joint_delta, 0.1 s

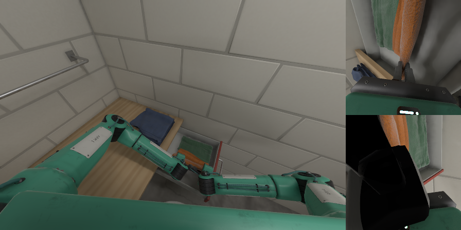R joints 37 40 -98 118 -2 -87 27, 395 -173 786, 56 -17 -81, 75 -33 58, 8. L joints 64 9 -125 101 18 -80 13, 459 -3 782, 61 3 -79, -75 34 -56, 9. Torso joints 762. Base. Camera 135 5 1553, 68 5 -73, 7 -100 0

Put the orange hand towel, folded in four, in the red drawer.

R494501506498530518497497 L495503502500525508485496
